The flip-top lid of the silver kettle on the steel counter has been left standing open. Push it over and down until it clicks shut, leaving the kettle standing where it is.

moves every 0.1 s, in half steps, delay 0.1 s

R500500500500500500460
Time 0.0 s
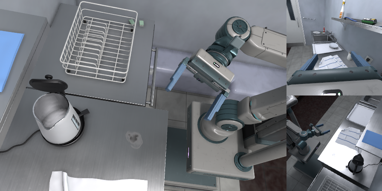C562 R546615301447522418416476548110e661615326

R489506508504502497460
R471516521509506494460
R446528536515512491460
R428538550520516488460
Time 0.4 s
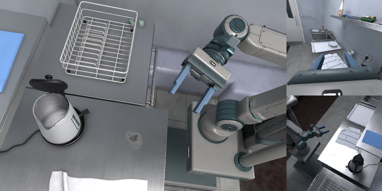C562 R540618304445528421417476550035e656613326

R415544558526518487465
R410548563528520485500
R406550564528520485500
R406550564526520485500
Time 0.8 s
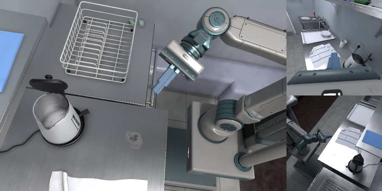C562 R523628316440547436421474555000e642609328

R405548562526520487500
R407548561526520487500
R407548559526518487500
R405550560526518485500
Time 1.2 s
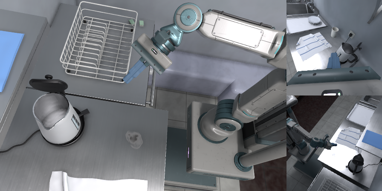C562 R504637328438563454426471560000e625608333

R405550560524518488500
R407550557524518488500
R408550553522518488500
R406550551522516488500
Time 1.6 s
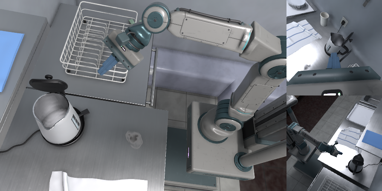C562 R485647340440575473430468564000e606609339

R403552548521516490500
R402552544521514490500
R409550535517512491500
R417546525515510493500
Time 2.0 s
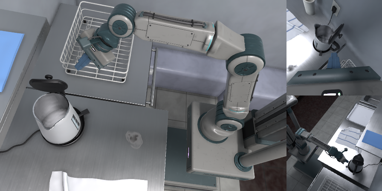C562 R466658349444582489434464566000e585616342

R433536510511508496500
R449526497508506499500
R468516493504504499500
R487508496
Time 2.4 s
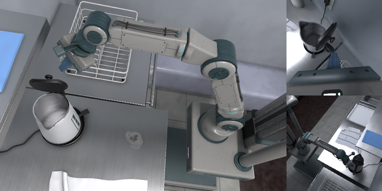C562 R455664349446584496436462567000e573623341

hold
hold
hold
R501500473
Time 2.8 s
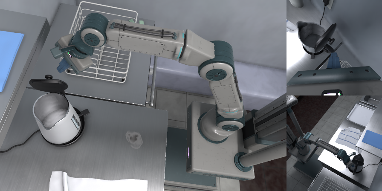C562 R454664349446584497436462567000e573623341

R502498445
R506500418
R506504409
R506520408
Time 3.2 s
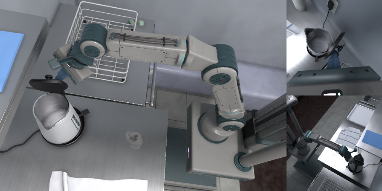C562 R455664336446584497436462567000e574622335

R504538408
R504552420
R505556438
R504550465
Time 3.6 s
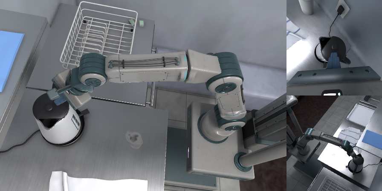C562 R456673319446584497436462567000e575621329

R501542486
R500532500
R500524502
R500520502
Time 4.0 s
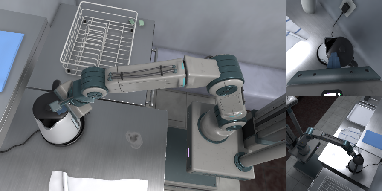C562 R456679317445583496437461567000e575621328

R498518502
R498504502
R501484504
R507450503
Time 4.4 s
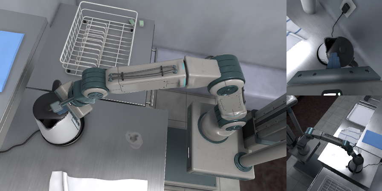C562 R456678318446584497436462567000e575621328

R513422502
R513438502
R504474501
hold
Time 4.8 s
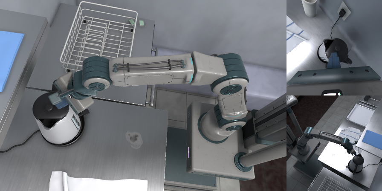C562 R458668318446584497436462567000e577620328

R500500500
hold
R513488502500500500540
R531468503500500500540
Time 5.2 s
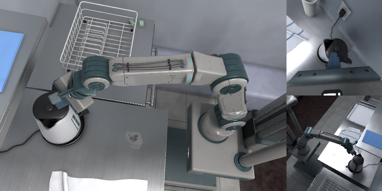C562 R459667318446584497436462567000e578620329

R558448504500500500540
R576444505500500500540
R586452505500500500540
R592462506500500500540
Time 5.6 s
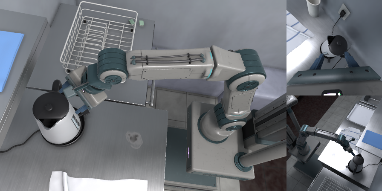C562 R472657319446584496436462567080e591614330

R589470506500500500530
R576480507
R549490503
R522498500
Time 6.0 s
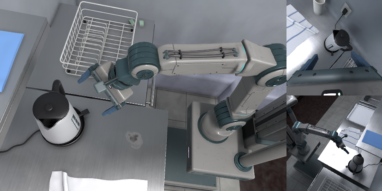C562 R487653320445584496436461567110e606609331

R506500499
hold
hold
hold
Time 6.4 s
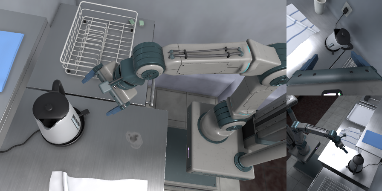C562 R488653320446584496436462567110e607609332

R498500500
hold
hold
hold
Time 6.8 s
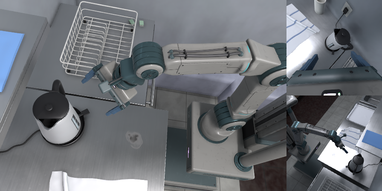C562 R488653320446584496436462567110e607609332

hold
hold
hold
hold
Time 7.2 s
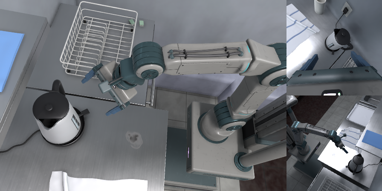C562 R488653320446584496436462567110e607609332

hold
hold
hold
hold
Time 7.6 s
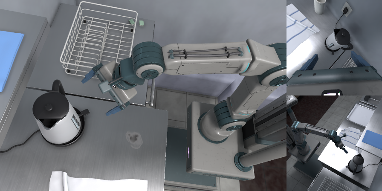C562 R488653320446584496436462567110e607609332

done
